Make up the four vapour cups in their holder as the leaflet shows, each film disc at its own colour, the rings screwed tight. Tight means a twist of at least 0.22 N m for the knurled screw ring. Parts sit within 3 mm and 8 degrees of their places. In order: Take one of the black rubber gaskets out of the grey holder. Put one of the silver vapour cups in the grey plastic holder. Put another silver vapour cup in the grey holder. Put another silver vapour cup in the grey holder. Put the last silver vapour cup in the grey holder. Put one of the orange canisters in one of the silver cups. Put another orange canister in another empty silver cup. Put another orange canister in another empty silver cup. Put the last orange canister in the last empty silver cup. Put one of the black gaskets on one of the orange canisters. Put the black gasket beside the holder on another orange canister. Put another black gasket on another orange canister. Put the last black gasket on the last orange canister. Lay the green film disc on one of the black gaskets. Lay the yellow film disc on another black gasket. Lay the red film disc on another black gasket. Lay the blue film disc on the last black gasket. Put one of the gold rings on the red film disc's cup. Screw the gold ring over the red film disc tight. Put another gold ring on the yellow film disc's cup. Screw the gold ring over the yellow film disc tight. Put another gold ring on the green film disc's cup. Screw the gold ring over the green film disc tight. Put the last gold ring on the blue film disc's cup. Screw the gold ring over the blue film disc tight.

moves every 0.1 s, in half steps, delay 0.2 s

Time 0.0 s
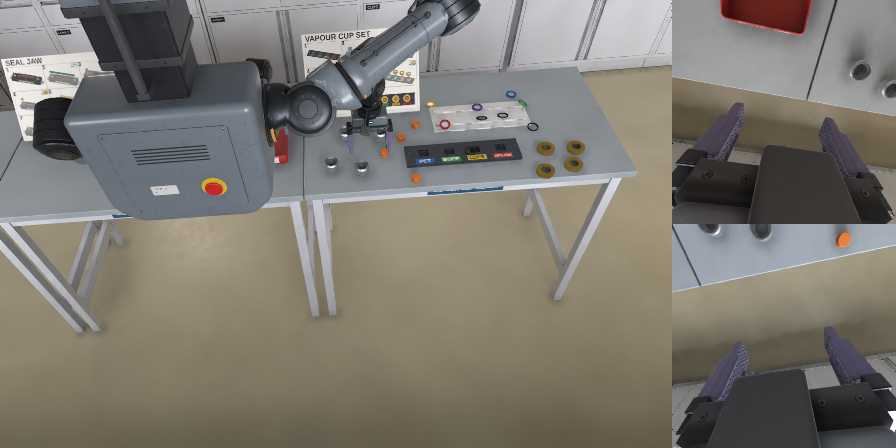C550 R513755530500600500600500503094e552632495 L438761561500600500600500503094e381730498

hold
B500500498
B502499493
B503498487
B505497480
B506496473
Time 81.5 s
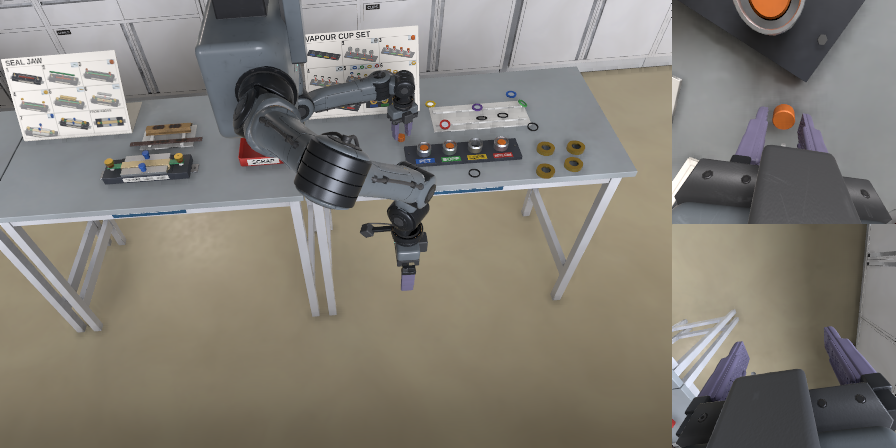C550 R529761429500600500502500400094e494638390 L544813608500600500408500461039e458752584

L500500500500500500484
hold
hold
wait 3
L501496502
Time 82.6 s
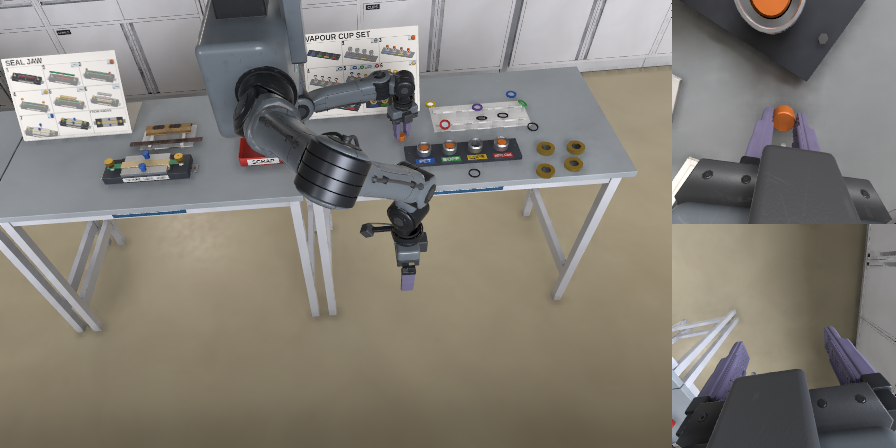C550 R529761429500600500502500400094e494638390 L545811608500600500408500461027e459752584

L586456497
L586476500
L568490499
L548496498
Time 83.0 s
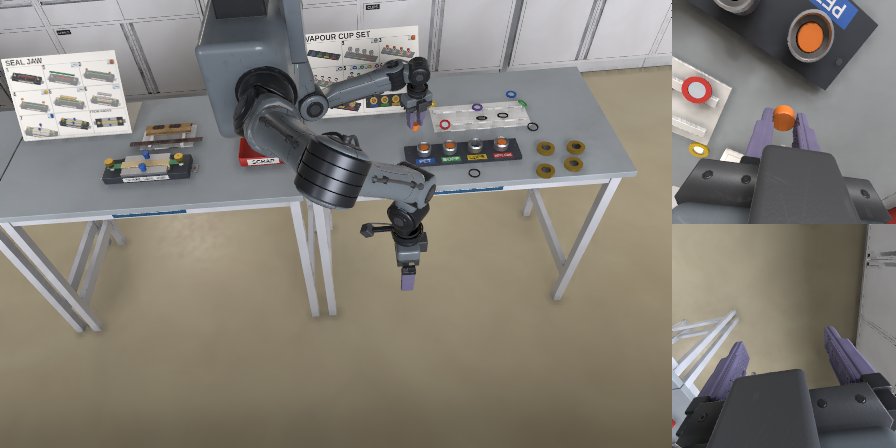C550 R529761429500600500502500400094e494638390 L558800608500600500408500461027e472751585

L522500499
hold
L499500498
hold
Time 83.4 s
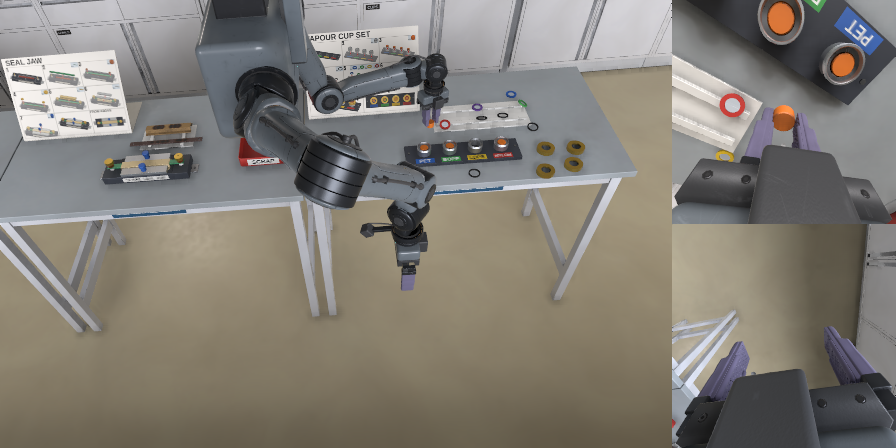C550 R529761429500600500502500400094e494638390 L569798608499600500408499461027e482748588

hold
hold
B504500496
B517501484
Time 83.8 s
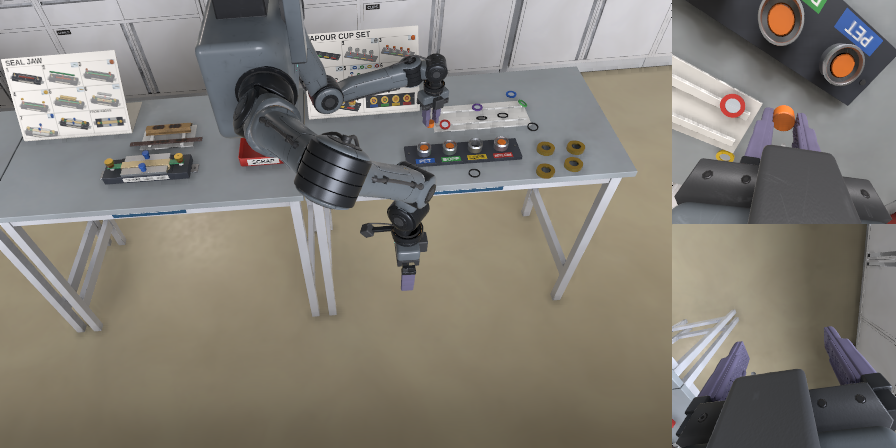C550 R529761429500600500502500400094e494638390 L569798608500600500408500461027e482748588

B533501469
B544501458
B547502456
B542503461
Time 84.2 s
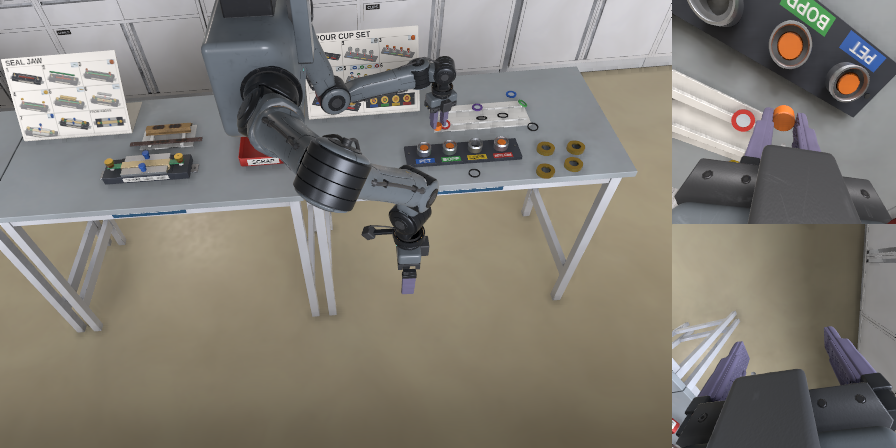C550 R530761426500600500497500400094e495638389 L579799602500600500406500465027e492748587

B529502473
B512501488
hold
hold
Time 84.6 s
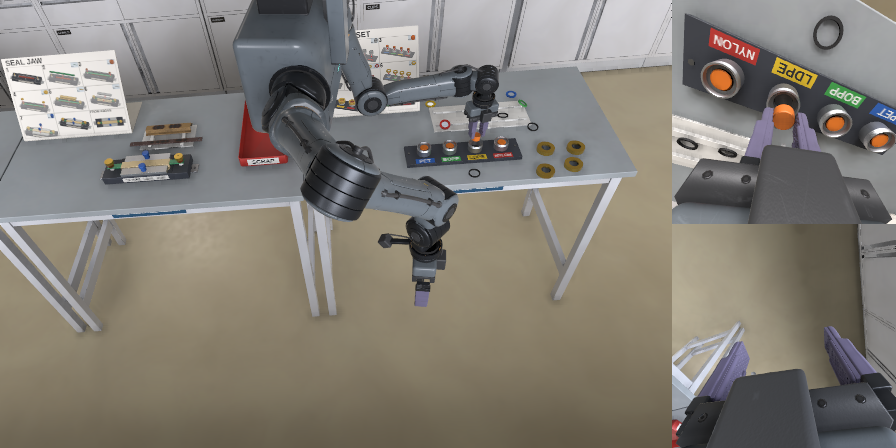C550 R538761417500600500486500401094e497638385 L607798587500600500403500477027e517748582

hold
L504498499
hold
hold
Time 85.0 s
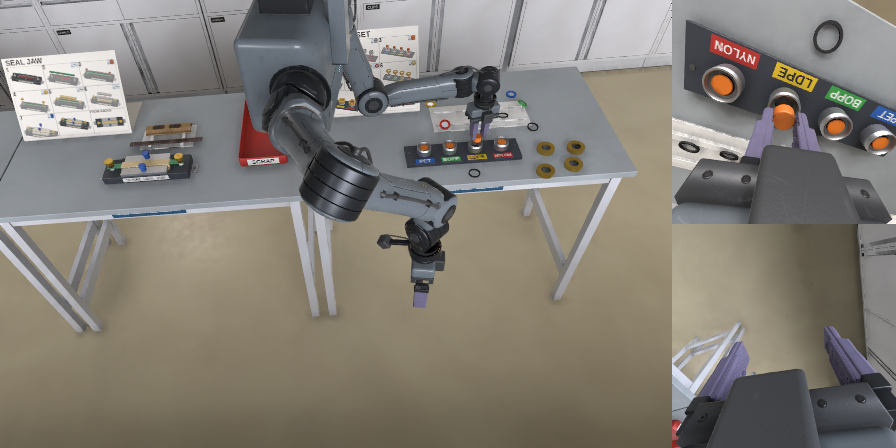C550 R537761417500600500486500401094e497638385 L606799587500600500403500477027e517748582

L499500501508500497500
L496502501517500497500
L494510503513500499500
L499516501
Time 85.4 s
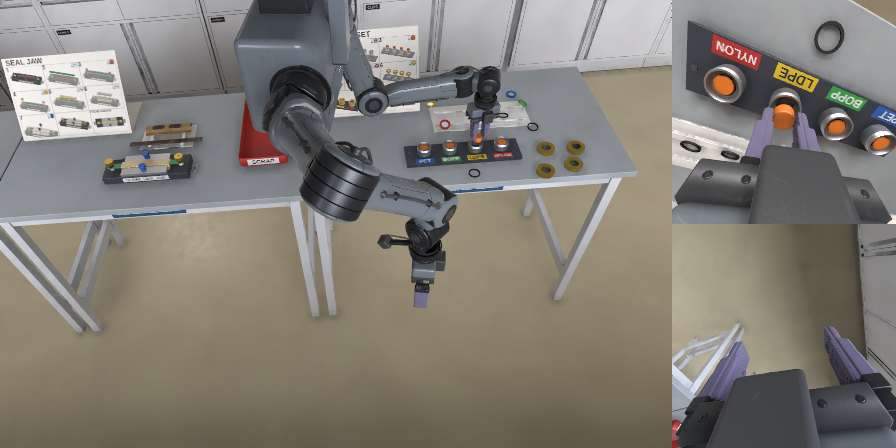C550 R537761417500600500486500401094e497638385 L606798587500600502403501477027e517748583

L500524500
L500530500
L500524500
L500512500
